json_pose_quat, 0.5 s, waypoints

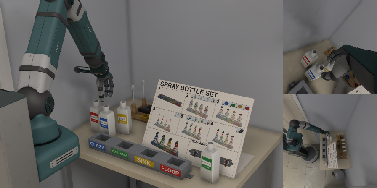R 589 195 200, -2 3 -100, 96 27 -1, 42, tips 15 16 124, 24 73 125, 6 73 125. Base. Camera -677 -945 889, 74 56 -38, 59 -81 -4
{"arm": {"position": [0.589, 0.195, 0.200], "rotation": [0.018, -0.605, -0.796, -0.008], "gripper": 0.042, "thumb": [0.015, 0.016, 0.124], "index": [0.024, 0.073, 0.125], "middle": [0.006, 0.073, 0.125]}, "base": [0.000, 0.000, 0.000]}

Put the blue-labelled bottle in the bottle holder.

{"arm": {"position": [0.595, 0.201, 0.181], "rotation": [0.015, -0.604, -0.797, -0.011], "thumb": [0.015, 0.018, 0.125], "index": [0.024, 0.075, 0.126], "middle": [0.006, 0.075, 0.125]}}
